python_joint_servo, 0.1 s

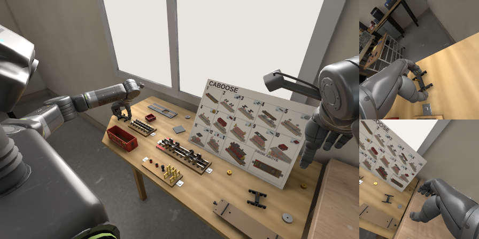R joints 111 70 -71 111 84 -93 40, 443 -330 298, 0 0 -100, 100 0 0, 62, tips 15 9 124, 21 85 126, 4 86 125, -12 86 122, -28 88 109. L joints 71 53 -66 74 43 -109 116, 512 506 17, 0 0 -100, 23 -97 0, 57, tips 15 -11 124, 24 -83 125, 6 -83 125, -10 -40 66, -22 -39 60. Torso joints 263. Base. Camera 53 -312 586, 62 54 -56, 64 -77 -3
right.servo_j([1.940, 1.224, -1.238, 1.945, 1.469, -1.620, 0.698])
right.gripper.move(0.062)
right.move_thumb(0.015, 0.009, 0.124)
right.move_index(0.021, 0.085, 0.126)
right.move_middle(0.004, 0.086, 0.125)
right.move_ring(-0.012, 0.086, 0.122)
right.move_little(-0.028, 0.088, 0.109)
left.servo_j([1.232, 0.925, -1.160, 1.284, 0.743, -1.897, 2.016])
left.gripper.move(0.057)
left.move_thumb(0.015, -0.011, 0.124)
left.move_index(0.024, -0.083, 0.125)
left.move_middle(0.006, -0.083, 0.125)
left.move_ring(-0.010, -0.040, 0.066)
left.move_little(-0.022, -0.039, 0.060)
torso.move(0.263)
base.move(0.000, 0.000, 0.000)

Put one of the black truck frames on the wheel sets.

right.move_thumb(0.015, 0.008, 0.124)
right.move_middle(0.004, 0.085, 0.125)
left.servo_j([1.228, 0.925, -1.160, 1.282, 0.741, -1.892, 2.017])
left.gripper.move(0.049)
left.move_thumb(0.015, -0.016, 0.124)
left.move_index(0.024, -0.078, 0.125)
left.move_middle(0.006, -0.078, 0.125)
left.move_ring(-0.011, -0.041, 0.066)
left.move_little(-0.021, -0.039, 0.060)
